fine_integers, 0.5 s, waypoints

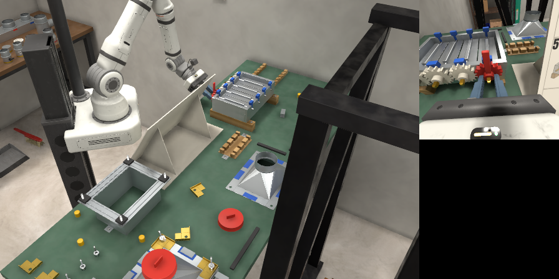R 500 40 88, 62 -61 -50, -71 -71 -1, 22. Base. Camera 194 -1392 1051, 15 75 -64, 98 -21 -1
49960,4038,8777,22461,-9381,13109,2248,0,0,0

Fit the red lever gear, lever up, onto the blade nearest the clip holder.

50202,3807,8780,22446,-9437,12976,48,0,-1,2
